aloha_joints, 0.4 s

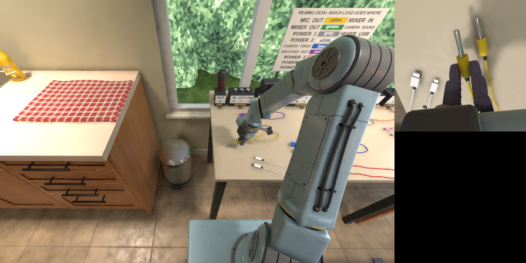R joints 23 35 22 118 -16 37 -113, 492 -15 856, -5 17 -98, 97 25 -1, 12. Torso joints 484. Base. Head 0 49. Camera 18 184 1469, 66 0 -75, 0 -100 0
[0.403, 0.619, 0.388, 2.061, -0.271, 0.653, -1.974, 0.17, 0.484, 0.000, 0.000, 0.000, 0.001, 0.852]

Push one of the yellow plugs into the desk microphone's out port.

[0.210, 0.609, 0.227, 1.884, -0.112, 0.703, -1.460, 0.00, 0.484, 0.000, 0.000, 0.000, -0.001, 0.851]
